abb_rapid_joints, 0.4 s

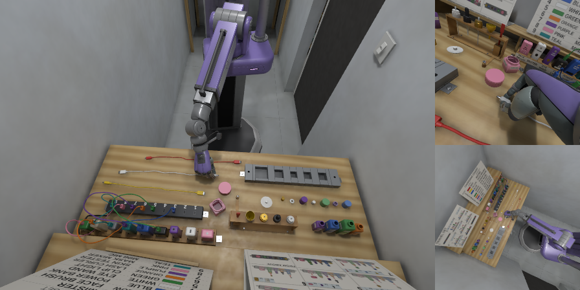R joints 24 69 31 37 -40 -31, 611 -136 24, 6 31 -95, 98 -18 1, 0, tips 16 40 121, 16 61 122, 7 33 70, -8 29 64, -17 31 56. Torso joints 692. Base. Camera 1028 -141 891, -55 4 -83, 9 100 -2
MoveAbsJ [24.0,69.0,31.1,37.5,-40.3,-30.5], vmax, fine, tool0;
g_MoveTo 0.0;
Set_thumb [16.2,40.0,121.2];
Set_index [15.9,61.2,122.1];
Set_middle [6.9,32.7,69.9];
Set_ring [-7.8,28.8,64.2];
Set_little [-17.0,31.1,56.5];
Set_torso [692.0];
Set_base [0.0,0.0,0.0];

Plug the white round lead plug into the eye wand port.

MoveAbsJ [23.9,67.9,34.9,38.1,-39.4,-31.5], vmax, fine, tool0;
Set_thumb [16.3,42.1,120.2];
Set_index [15.8,60.1,121.2];
Set_middle [6.9,32.8,69.5];
Set_ring [-8.7,29.3,62.8];
Set_little [-17.0,31.1,57.4];
